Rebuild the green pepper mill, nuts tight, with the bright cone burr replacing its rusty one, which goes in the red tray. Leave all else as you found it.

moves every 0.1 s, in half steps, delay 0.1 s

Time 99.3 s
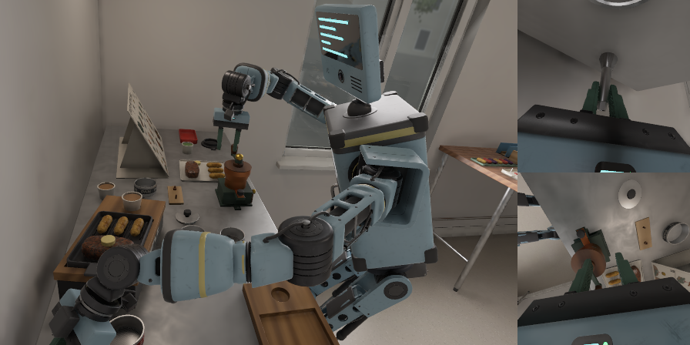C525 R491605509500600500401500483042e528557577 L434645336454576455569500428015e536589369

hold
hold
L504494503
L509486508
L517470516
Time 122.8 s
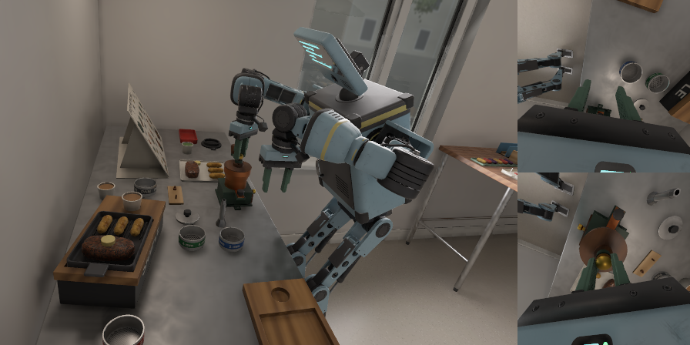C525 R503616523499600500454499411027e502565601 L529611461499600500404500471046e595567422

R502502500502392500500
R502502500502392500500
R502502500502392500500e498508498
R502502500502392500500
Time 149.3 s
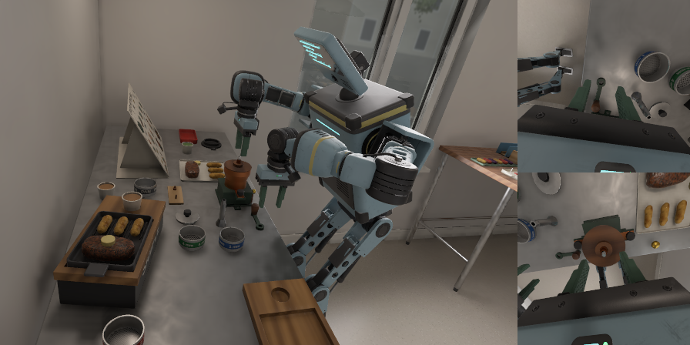C525 R503612524500600501466499594056e501570599 L530631472500600500404499474045e590573423

R500548500
R500530500
R500518500
R500512500
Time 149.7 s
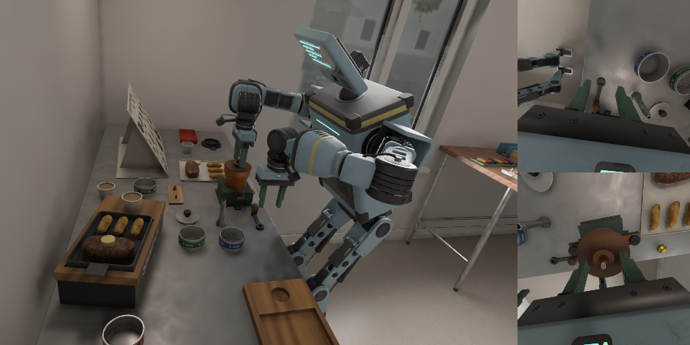C525 R503622524500600501466499594056e500575600 L530631472500600500404500474045e590573423

R500506500
hold
R500500500500500500460
R500500500500500500460
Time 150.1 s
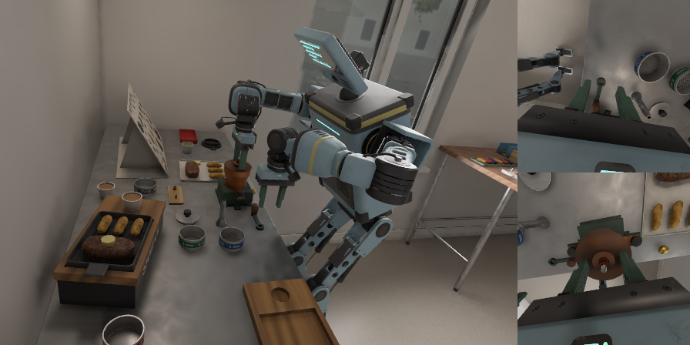C525 R503623524500600501466499594056e500576600 L530631472500600500404499474045e590573423

R500500500500500500460
R500500500500500500460
hold
hold
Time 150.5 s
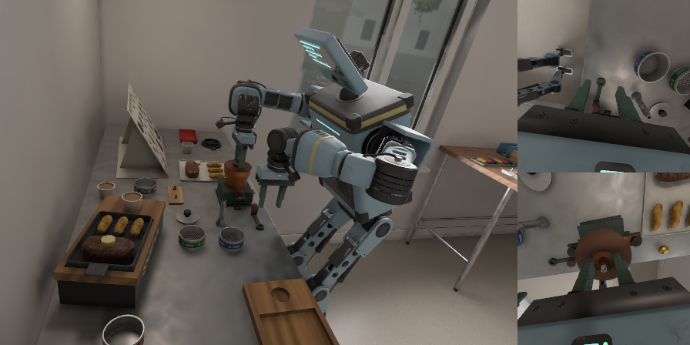C525 R503623524500600501466499594034e500576600 L530631472500600500404499474045e590573423

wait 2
R500486500
R500468500
R500442500
R499426504
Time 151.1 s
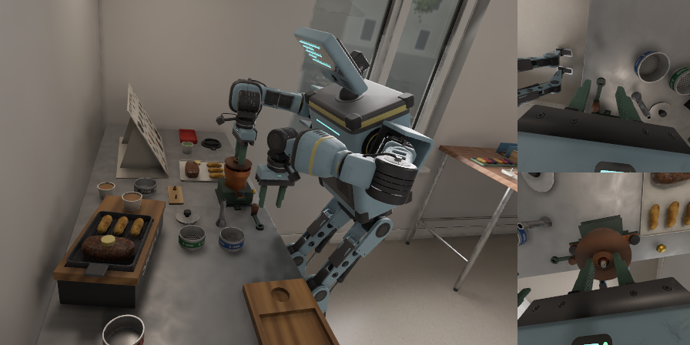C525 R503619524500600501466499594034e500575600 L530631472500600500404500474045e590573423

R496430518
R493450537
R484474568e495476568
R479492594e495476595
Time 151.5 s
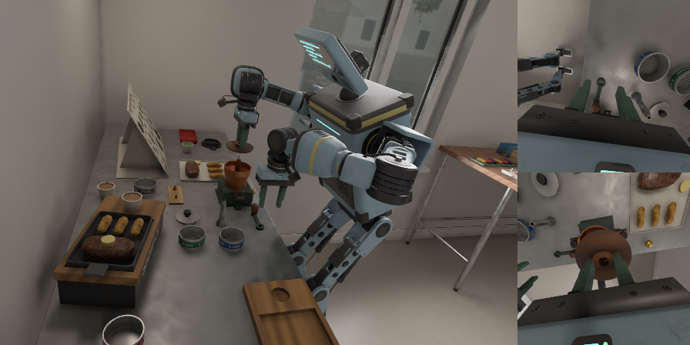C525 R502606529500600501465499594034e501568603 L530631472499600500404499474045e590573423

R479506608e497498607
R479516608e501514606
R479528608500500498500e508522606
R477534606e514528605
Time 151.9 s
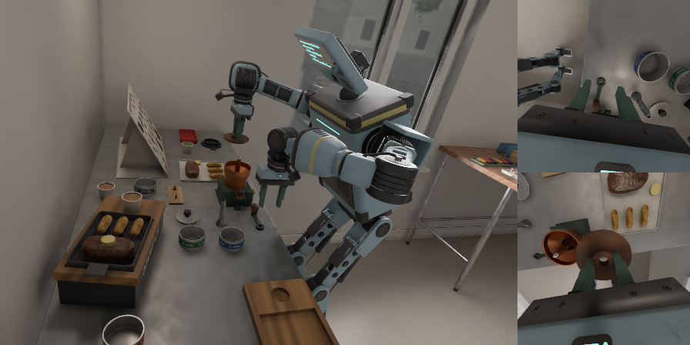C525 R497608553500600500466500594034e500567625 L530631472499600500404499474045e590573423

R477534606e521526598
R479536604e529528600
R479540604e535528593
R478544602e540528587
